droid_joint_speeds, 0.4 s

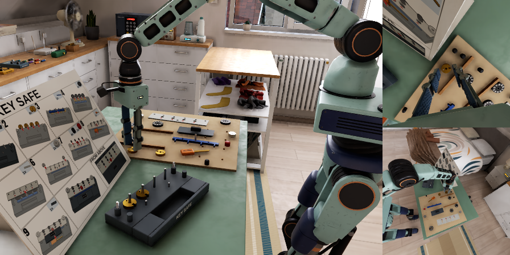R joints -16 61 14 69 -16 52 -33, 602 245 45, 0 -1 -100, 91 -42 1, 39. Torso joints 438. Base. Camera 120 995 476, 33 -86 -40, -92 -38 5

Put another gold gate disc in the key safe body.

[-0.01, 0.06, -0.01, -0.02, -0.01, -0.03, 0.00, 0.71, 0.000, 0.000, 0.000, 0.000]
